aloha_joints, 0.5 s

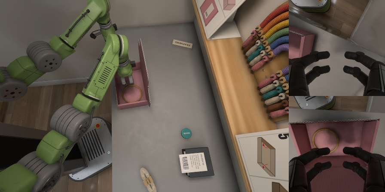R joints -35 18 62 26 46 -131 11, 526 100 120, 4 -1 -100, 32 95 0, 26, tips 18 -21 132, 18 21 132, -18 21 132, -18 -21 132. L joints 16 0 80 28 52 -137 -55, 538 329 118, 0 0 -100, 0 100 0, 30, tips 19 23 130, 18 -23 130, -18 -23 130, -18 23 131. Torso joints 652. Base. Camera 450 -261 799, 14 32 -94, 88 -47 -2
[0.282, -0.002, 1.391, 0.484, 0.904, -2.386, -0.955, 0.24, 0.019, 0.023, 0.130, 0.018, -0.023, 0.130, -0.018, -0.023, 0.130, -0.018, 0.023, 0.131, -0.604, 0.316, 1.080, 0.451, 0.805, -2.294, 0.192, 0.21, 0.018, -0.021, 0.132, 0.018, 0.021, 0.132, -0.018, 0.021, 0.132, -0.018, -0.021, 0.132, 0.652, 0.000, 0.000, 0.000]

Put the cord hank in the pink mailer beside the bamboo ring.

[0.282, -0.002, 1.391, 0.484, 0.904, -2.386, -0.955, 0.24, 0.019, 0.023, 0.130, 0.018, -0.022, 0.130, -0.018, -0.022, 0.130, -0.018, 0.023, 0.131, -0.604, 0.316, 1.079, 0.451, 0.805, -2.294, 0.192, 1.00, 0.018, -0.073, 0.147, 0.018, 0.073, 0.147, -0.018, 0.073, 0.147, -0.018, -0.073, 0.147, 0.652, 0.000, 0.000, 0.000]
